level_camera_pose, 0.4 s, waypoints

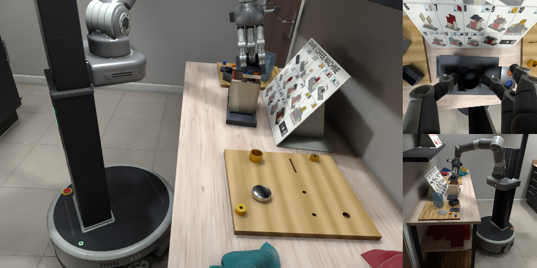R 206 302 988, 24 97 -5, -12 -3 -99, 45, tips 0 -36 175, 30 95 176, 0 32 177, -30 95 176. Base. Camera 1329, 4 55 83, 100 -8 0
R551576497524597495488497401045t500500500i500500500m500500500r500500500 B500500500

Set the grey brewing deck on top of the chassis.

R550581501523597495488497401030t500533487i500501500m500451476
